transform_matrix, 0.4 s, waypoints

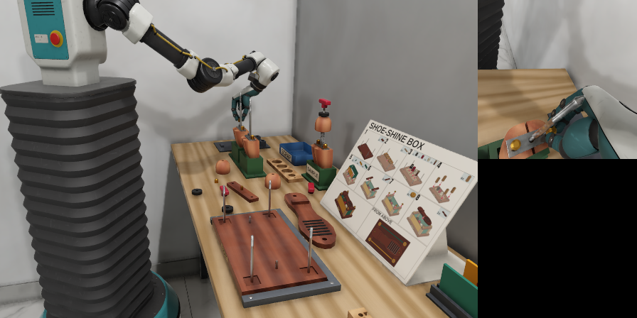R 449 -405 175, -14 3 -99, 17 98 0, 6, tips 16 36 124, 24 57 125, 7 55 126, -10 43 56, -22 42 51. Base. Camera -1015 -950 536, 88 33 -33, 35 -94 -1
matrix: -0.975 0.174 -0.135 0.449 0.172 0.985 0.027 -0.405 0.138 0.003 -0.990 0.175; gripper: 0.006; thumb: 0.016 0.036 0.124; index: 0.024 0.057 0.125; middle: 0.007 0.055 0.126; ring: -0.010 0.043 0.056; little: -0.022 0.042 0.051
base: 0.000 0.000 0.000

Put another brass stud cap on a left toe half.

matrix: -0.975 0.175 -0.136 0.448 0.173 0.985 0.026 -0.403 0.139 0.002 -0.990 0.161; gripper: 0.000; thumb: 0.017 0.043 0.122; index: 0.023 0.051 0.123; middle: 0.006 0.052 0.124; ring: -0.010 0.042 0.056
